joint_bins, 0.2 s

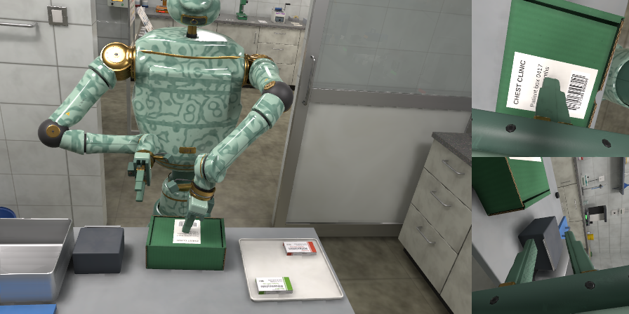R joints 45 41 -104 133 5 -126 54, 373 -155 132, 95 -6 -31, 31 -4 95, 40. L joints 100 3 -130 71 -70 50 124, 502 -15 96, -1 -26 -97, -100 7 0, 0. Torso joints 402. Base. Camera 1438 -88 822, -87 18 -46, 15 98 10

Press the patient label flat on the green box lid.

127 128 128 128 128 127 128 93 133 131 127 138 127 125 135 0 128 128 128 128
